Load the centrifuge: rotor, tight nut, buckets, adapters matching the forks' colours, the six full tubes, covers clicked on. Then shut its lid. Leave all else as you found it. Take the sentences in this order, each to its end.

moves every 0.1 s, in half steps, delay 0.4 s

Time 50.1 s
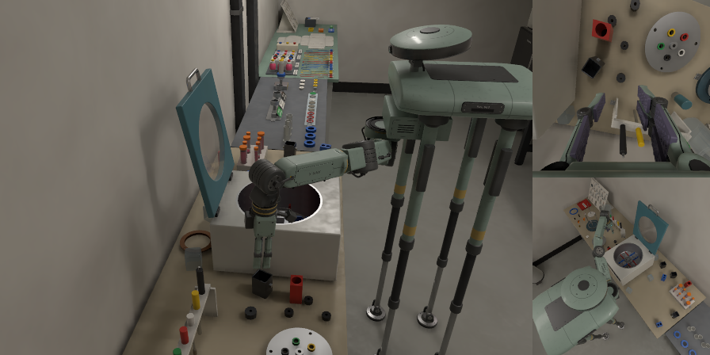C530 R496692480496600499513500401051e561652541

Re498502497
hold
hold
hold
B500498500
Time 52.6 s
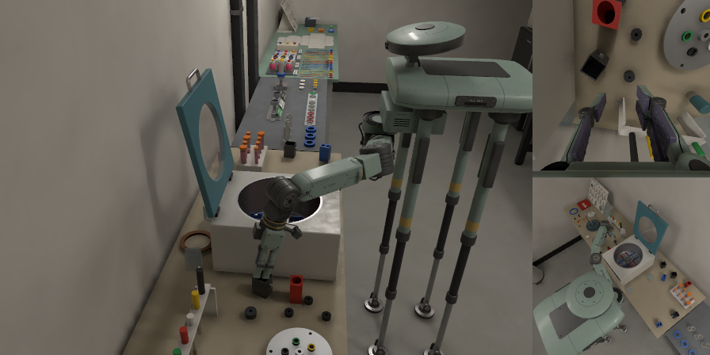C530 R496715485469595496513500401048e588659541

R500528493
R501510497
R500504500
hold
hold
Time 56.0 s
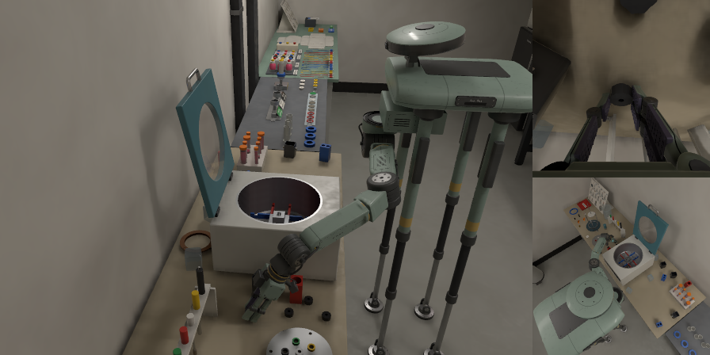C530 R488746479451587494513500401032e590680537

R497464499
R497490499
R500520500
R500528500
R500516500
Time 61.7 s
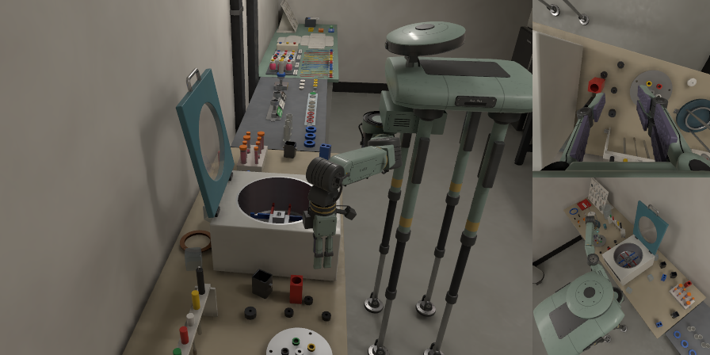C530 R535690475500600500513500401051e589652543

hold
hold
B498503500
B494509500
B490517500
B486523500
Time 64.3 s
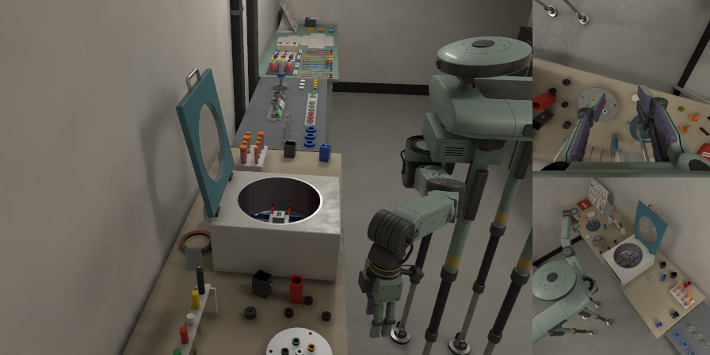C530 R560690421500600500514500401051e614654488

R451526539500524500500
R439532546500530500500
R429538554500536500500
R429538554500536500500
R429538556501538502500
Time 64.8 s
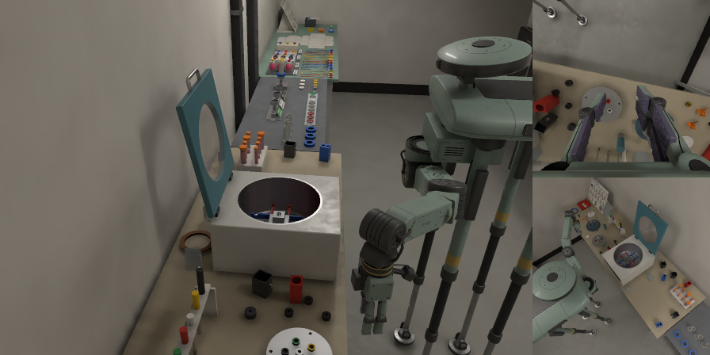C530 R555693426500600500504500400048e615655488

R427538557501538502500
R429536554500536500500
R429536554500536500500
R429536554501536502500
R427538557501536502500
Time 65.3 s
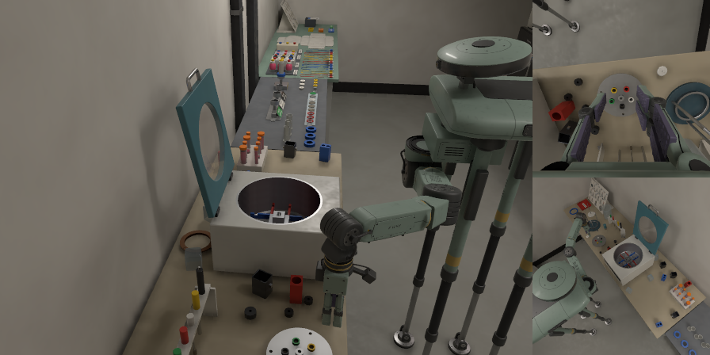C530 R536703440500600500470500405048e611659487

R429538556500536500500
R427538557500536500500
R429536554500536500500
R428538555501536502500
R429538554499536503500
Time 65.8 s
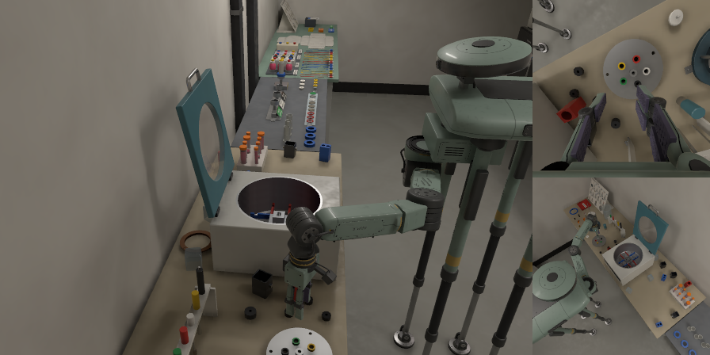C530 R518713455501600500441500419048e600664489

R430538555498536501500
R430542555500536500500
R433542552500534500500
R447546541498526501500
R464544529498518501500
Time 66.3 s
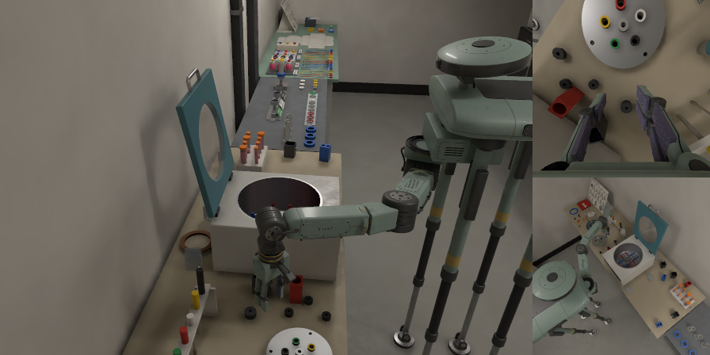C530 R499723470500600500418500443048e585670495

R485530509
R495516503501502502500
R500506500
hold
R500500500
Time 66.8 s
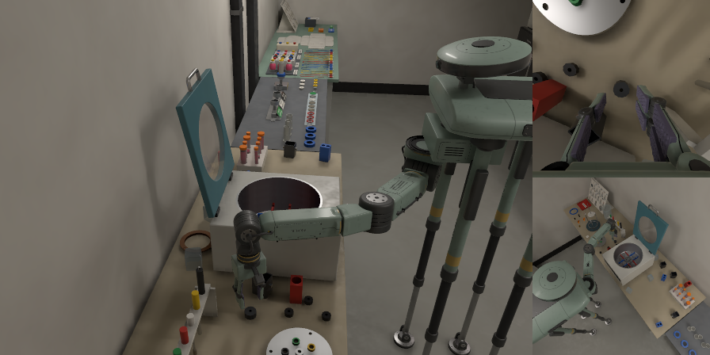C530 R487733479501600500408500461048e574676501

hold
hold
hold
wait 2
R501498502
hold
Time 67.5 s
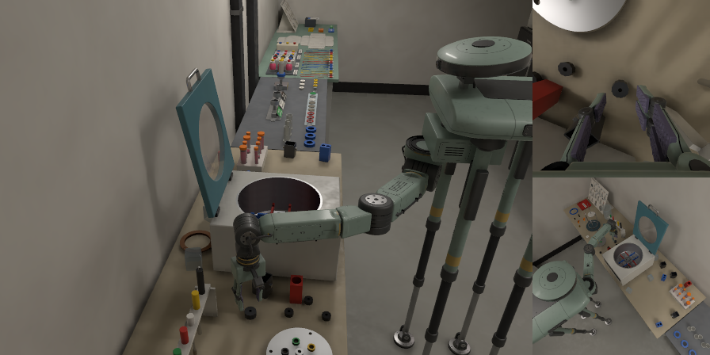C530 R487734479500600500408500461048e575676501

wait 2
R501518502
R501534502
R501548502
R501550502
R501550502
R500540500
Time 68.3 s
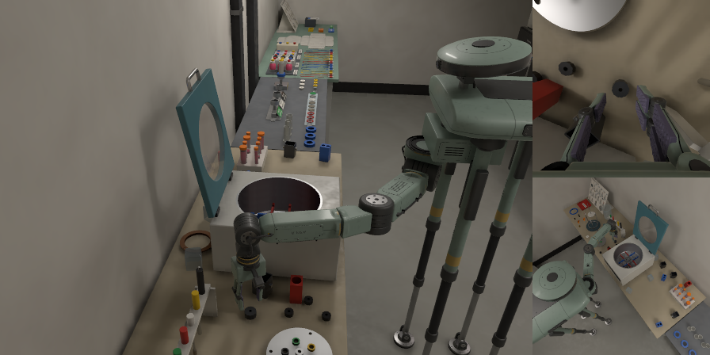C530 R488736479500600500408500461048e575677500

R500522500
R500508500
hold
R500500500500500500473
hold
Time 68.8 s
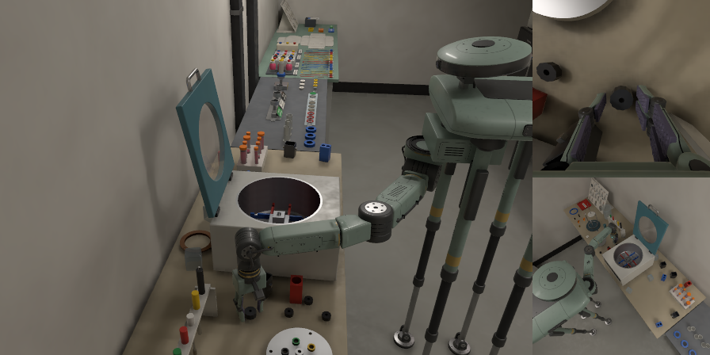C530 R488748480500600500408500461048e576683500

hold
hold
hold
hold
hold
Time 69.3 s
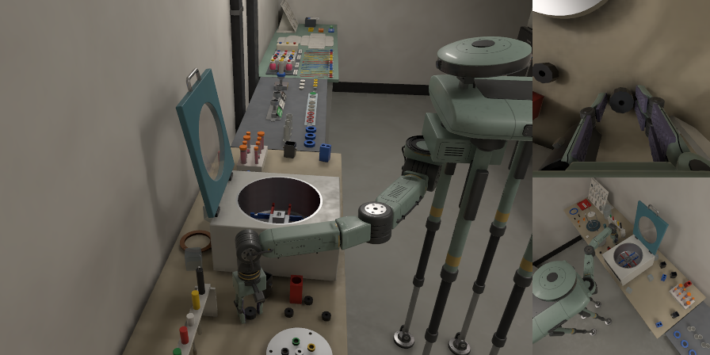C530 R488748480500600500408500461038e576683500

hold
hold
hold
R500476504
R502450508
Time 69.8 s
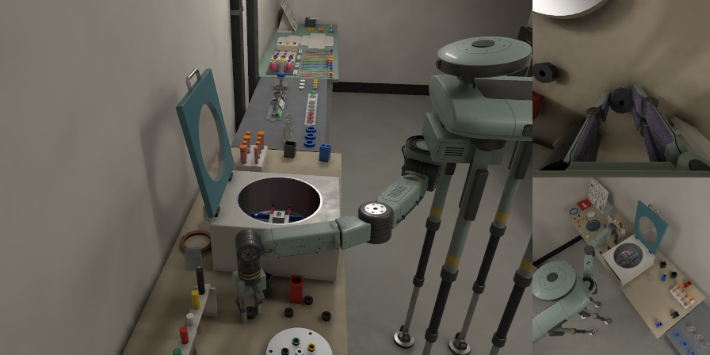C530 R488748480500600500408500461033e576683500

R506422522
R512408535
R514406550
R516410562
R518414566
R519414568
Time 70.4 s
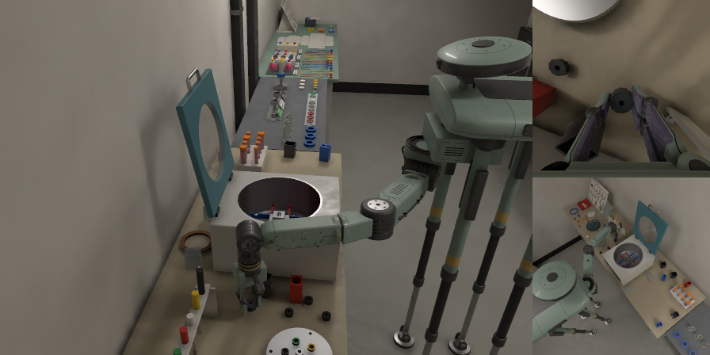C530 R488736483500600500408499461033e578675499

R519414568e509460504
R519414570
R518414573
R520422577
R523438586
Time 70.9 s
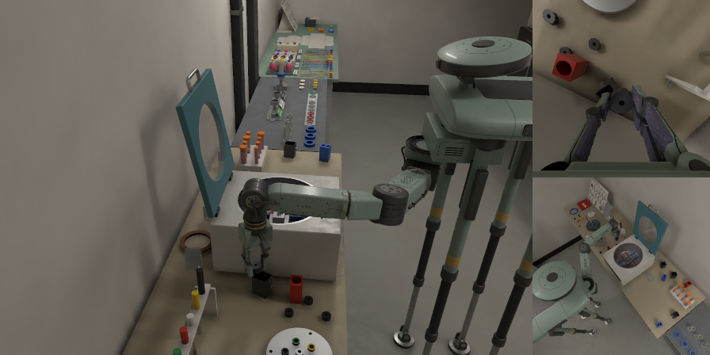C530 R493713499500600499408499461033e583663498

R526462594
R526486603
R527506605
R528518606
R528522606
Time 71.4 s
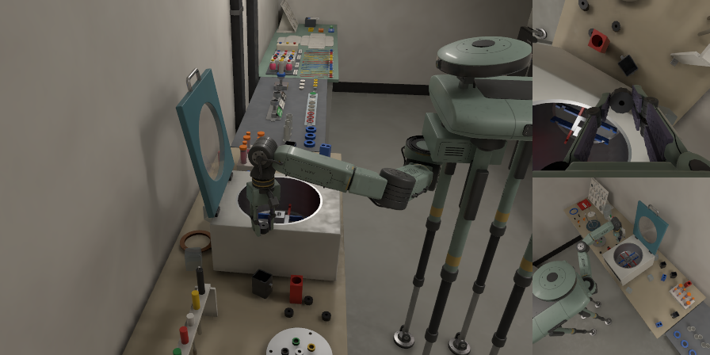C530 R499694519500600499408499461033e585652500

R527526605e480506510
R526530599
R520538581
R514540555
R506530526
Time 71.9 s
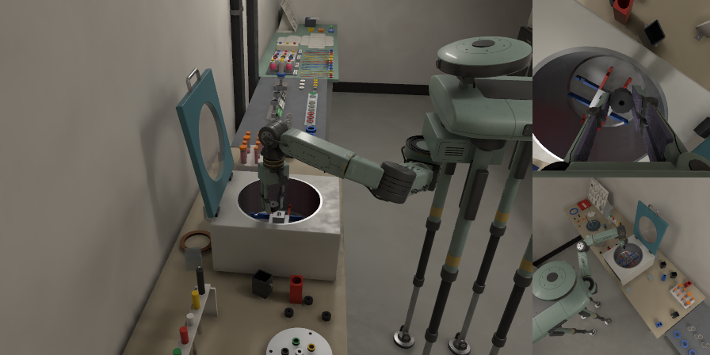C530 R507696547500600499408500461033e583651503

R502514508
R500504500
R499502498
hold
hold
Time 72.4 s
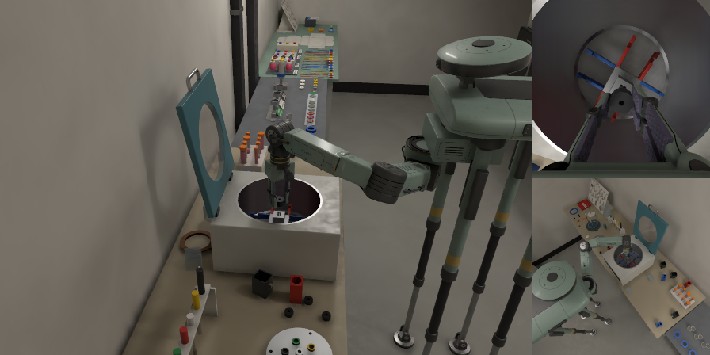C530 R511705562500600500408500461033e580653504

hold
R500514500
R500526500
R500532500
R500528500
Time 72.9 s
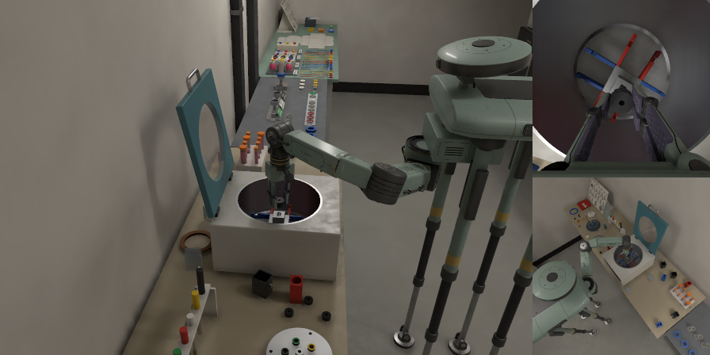C530 R511705562500600500408500461033e580653504

R500522500
R500516500
R500510500
hold
hold
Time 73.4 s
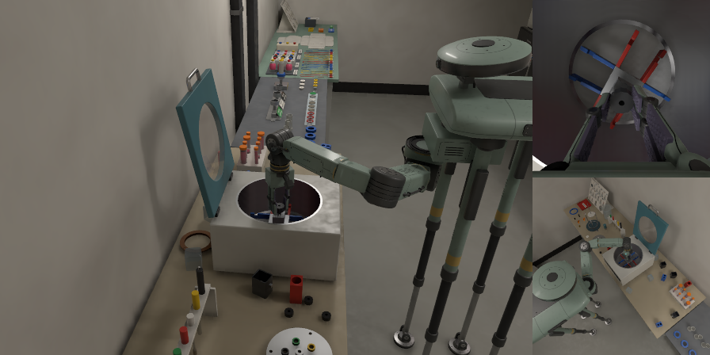C530 R511712562500600500408500461033e579656503

R500504500500546500500
R500504500500590500500
R500504500500610500500
R500504500500612500500e493538492
R500504500500610500500
R500504500500612500500
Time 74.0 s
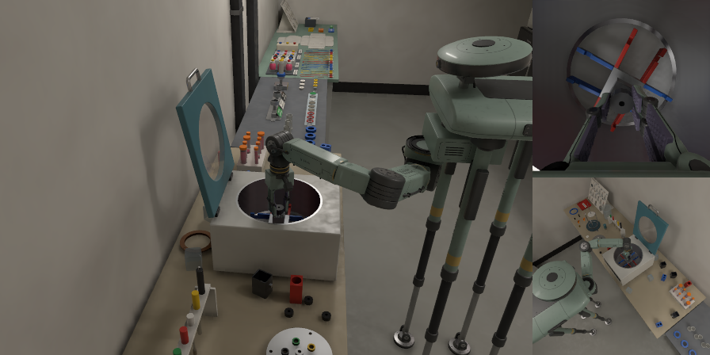C530 R510713562500600500402500481033e578658503

R500504500500614500500
R500504500500612500500
R500504500500612500500
R498504501500614500500e502498499
R500504500500612500500
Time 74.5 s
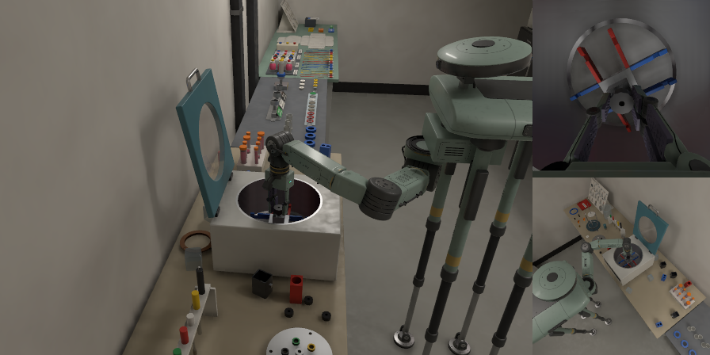C530 R510713561500600500431500573033e577666502

R500504500500612500500
R501504502499612498500e496512500
R501504502499614498500e501490502
R501504502500612500500
R501504502500612500500
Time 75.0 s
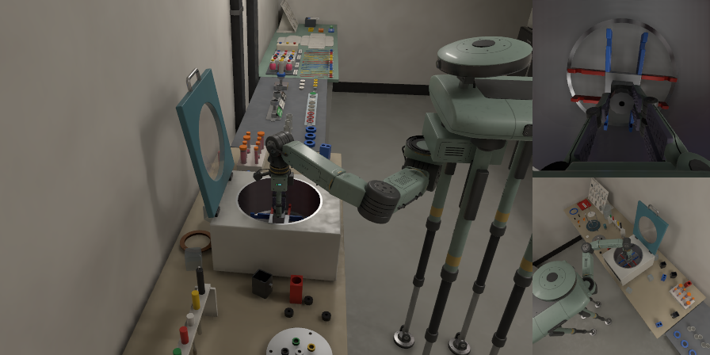C530 R510713562499600500523500597033e576668501

R501504502499614498500e495506503
R501504502500612500500e503488501
R501504502500614500500
R501504502500612500500
R501504502500610500500e499510498
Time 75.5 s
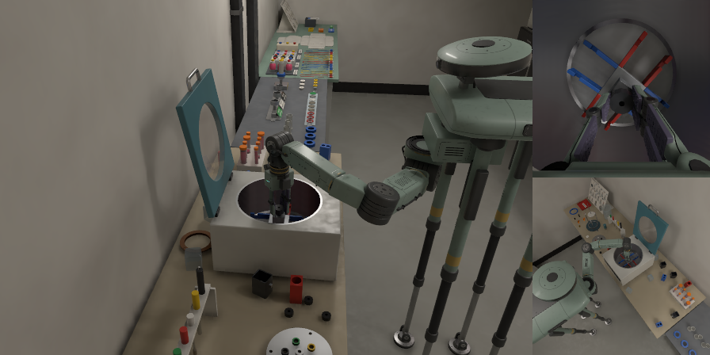C530 R510713562500600500595500532033e576668502

R501504502500612500500e504488500
R501504502500612500500
R503504501498612501500
R503504501500614500500e499510498
R503504501500614500500e504488500
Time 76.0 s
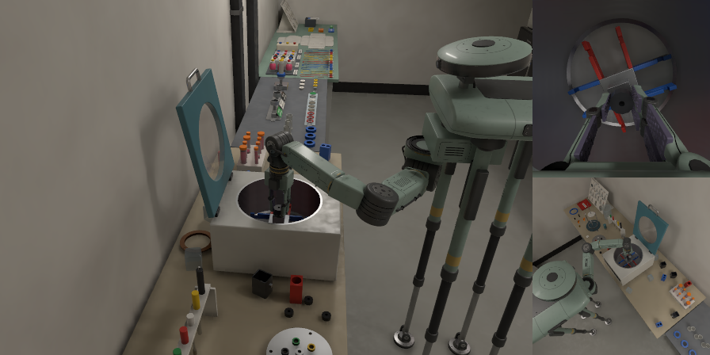C530 R510713562500600500578500437033e576667502

R502504499500612500500
R502504499500606500500
R500504500499570498500
hold
R501504502500506500500
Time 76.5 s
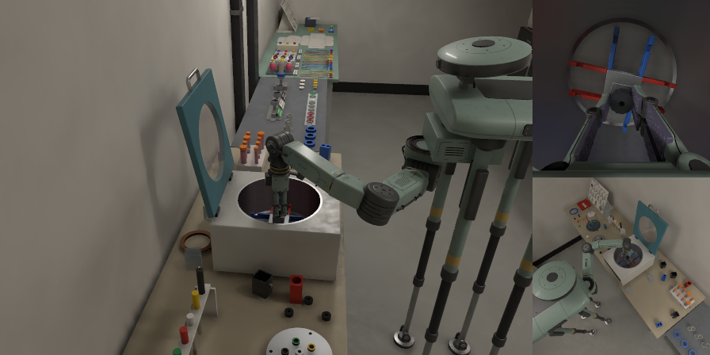C530 R510713562500600500489500401033e576667502

hold
hold
R500504500500500500511
hold
hold
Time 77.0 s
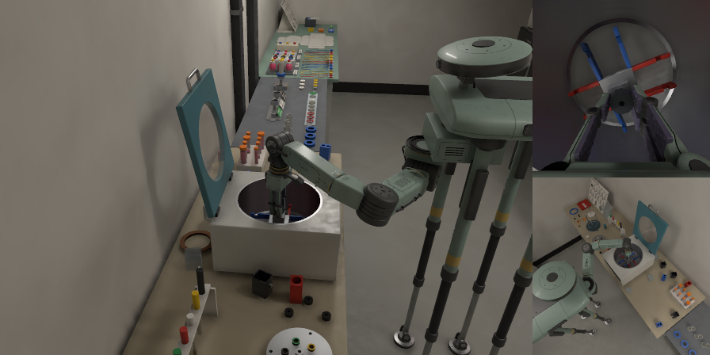C530 R510713562500600500450500413033e576669501

hold
R501498502500494500500
R500500500500456500500
R500502500500414500500
R500502500500392500500
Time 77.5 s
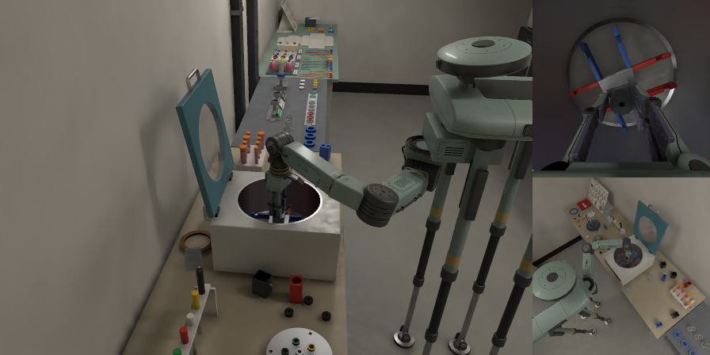C530 R510714562500600500450500413044e576669501

R500500500500386500500
R500500500500386500500e510470501
R499500498500386500500
R499500498500386500500
R500502500500386500500
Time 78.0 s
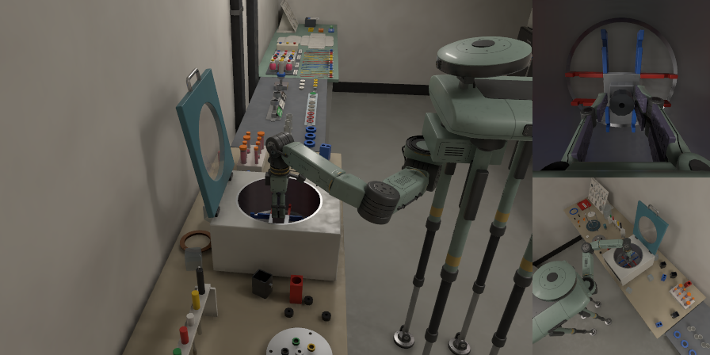C530 R510714562500600500509500400044e577665502

R500502500500388500500
R500502500500388500500
R499500498500388500500
R500500500501386502500e503496501
R500498500501386502500
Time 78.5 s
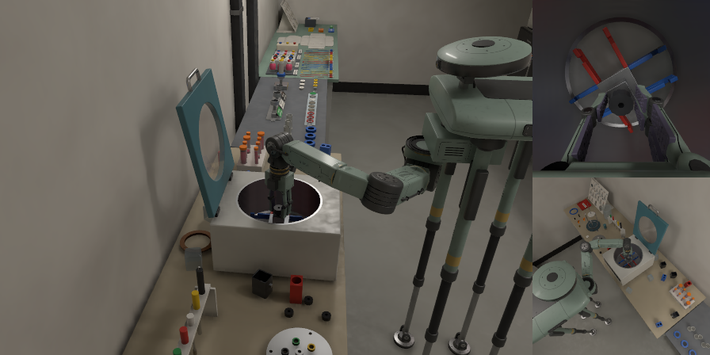C530 R510714562500600500590500456044e579657503

R500500500500388500500e499504498
R500500500500388500500e497504499
R500502500500388500500
R500500500500388500500e498502501
R500498500500388500500e499506498
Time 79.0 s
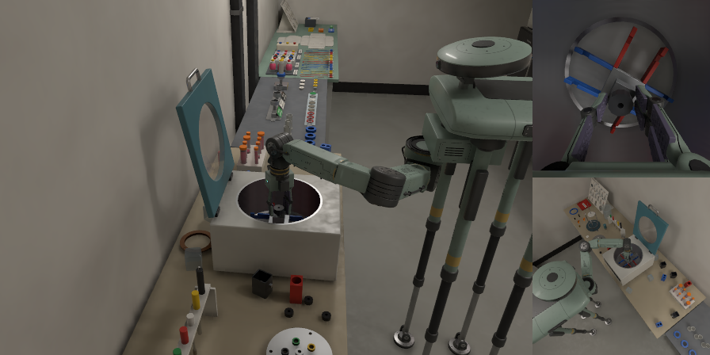C530 R510714562500600500584500554044e580654503

R500502500500386500500e500500500
R499500498500388500500e500500500
R500498500500388500500e500498500
R500500500500388500500e499504498
R500500500500386500500e499506498
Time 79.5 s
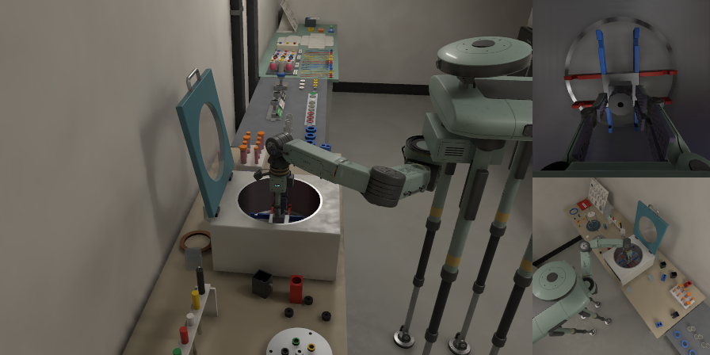C530 R510714562500600500498500600044e579654503

R501500502500386500500
R500500500500386500500e500502500
R500500500500388500500e499504498
R500502500500388500500
R500500500500394500500
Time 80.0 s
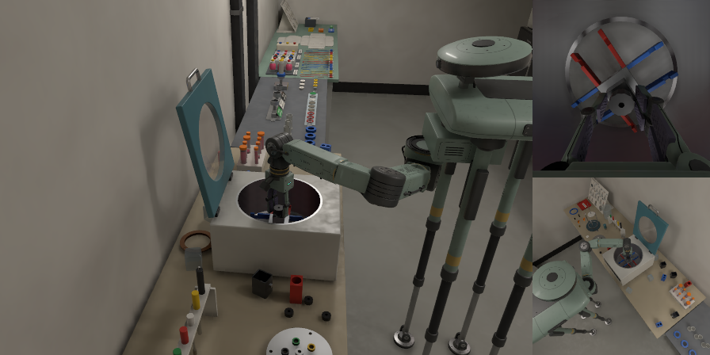C530 R510714562500600500414500550044e580654503

R500500500500430500500
R500500500
hold
R500500500500500500476
hold
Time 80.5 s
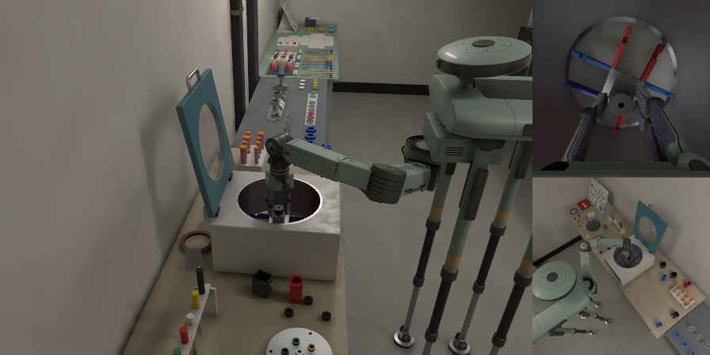C530 R510714562500600500410500457044e580651504

R500500500
hold
hold
hold
R500500500500508500500
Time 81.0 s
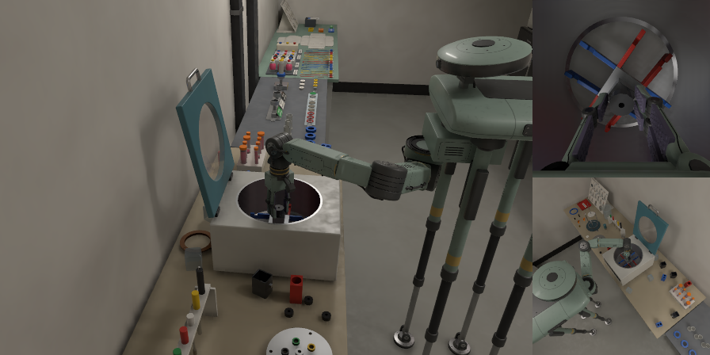C530 R510714562500600500412500453035e580651504

R500500500500546500500
R500500500500586500500
R500500500500608500500e492536491
R500500500500612500500
R500500500500614500500
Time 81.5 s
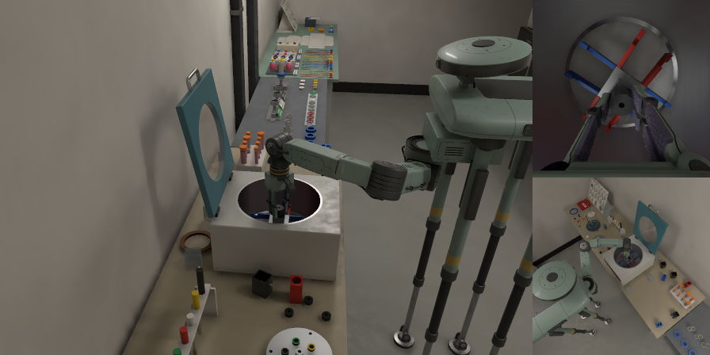C530 R510714562500600500409500458033e580652504

R500500500500612500500
R500500500500612500500
R500500500500612500500
R501500502500612500500
R501500502500612500500
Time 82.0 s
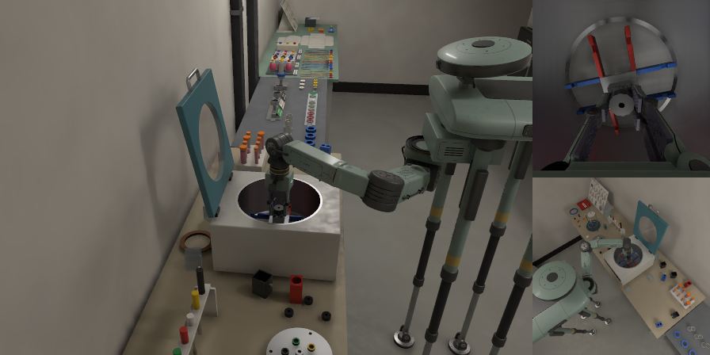C530 R510715562500600500415500552033e578660502

R501500502500614500500e492530498
R501500502500614500500
R501500502500614500500
R501500502500614500500e501490502
R501500502500612500500
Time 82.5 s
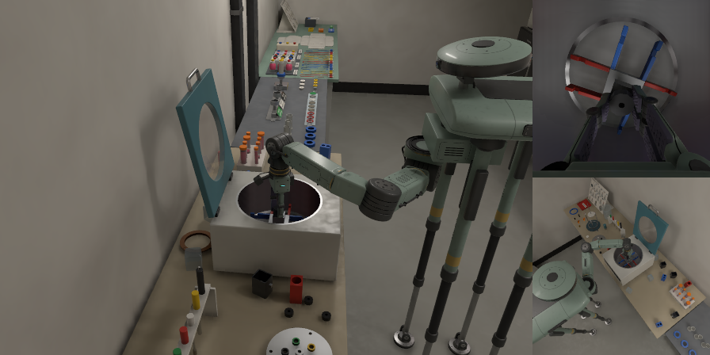C530 R510715562500600500499500600033e577667501

R501500502500612500500
R501500502500612500500e497510499
R503500501500612500500e504488500
R503500501500612500500
R503500501500614500500
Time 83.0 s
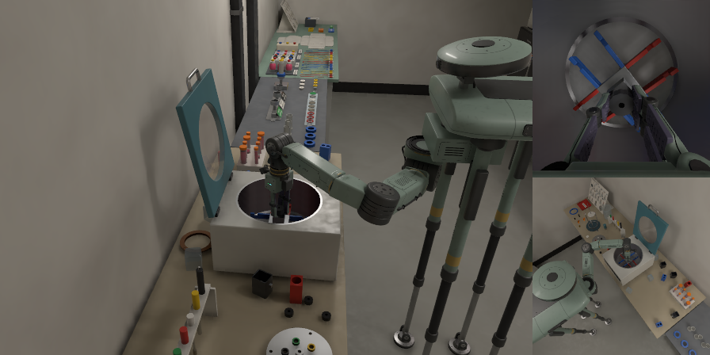C530 R510715562500600500585500553033e576669501

R503500501500616500500e499510498
R502500499500614500500e503486501
R502500499500612500500
R502500499500614500500
R502500499500612500500e497506502
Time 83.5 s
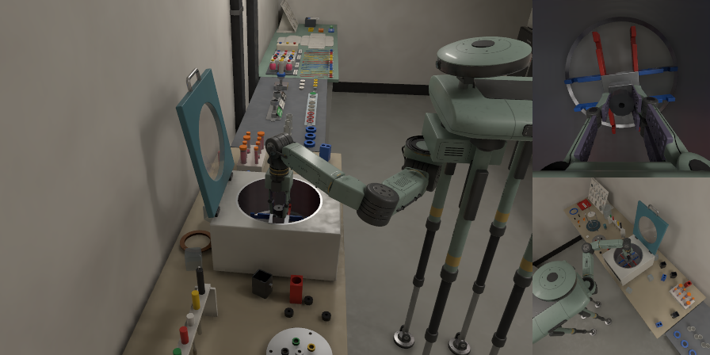C530 R510715562500600500589500455033e576669501

R502500499500612500500e504488500
R502500499500612500500
R500500500500606500500
R500500500500570500500
hold
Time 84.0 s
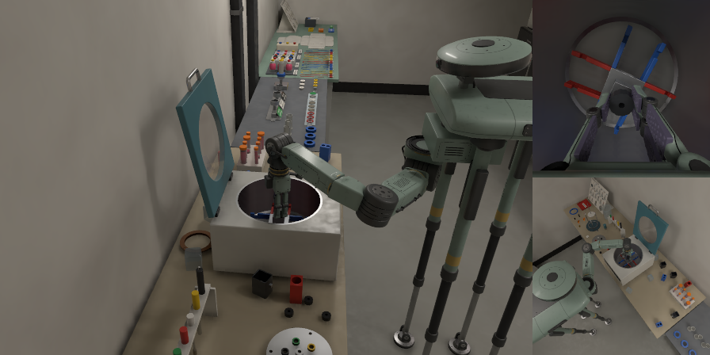C530 R510715562500600500508500400033e576668502

hold
hold
R500500500500500500511
hold
hold
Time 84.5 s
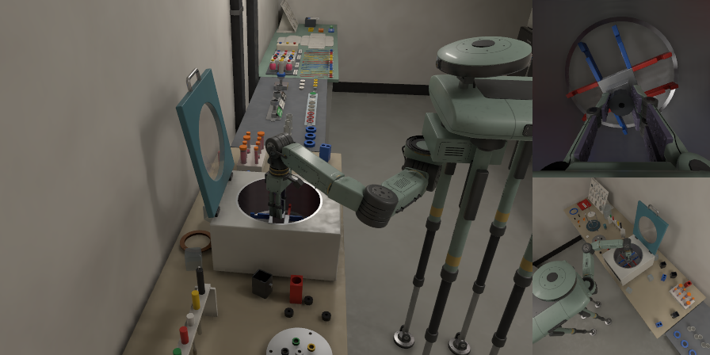C530 R510715562500600500450500413033e576670501

hold
hold
hold
R500500500500476500500
R500500500500432500500
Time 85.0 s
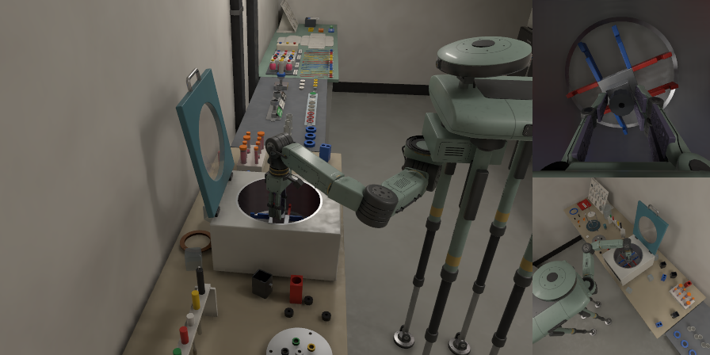C530 R510715562500600500450500413044e576670502

R500498500500398500500e509474499
R500498500500390500500
R500498500500388500500
R500500500500386500500
R500500500500386500500
R502500499500386500500
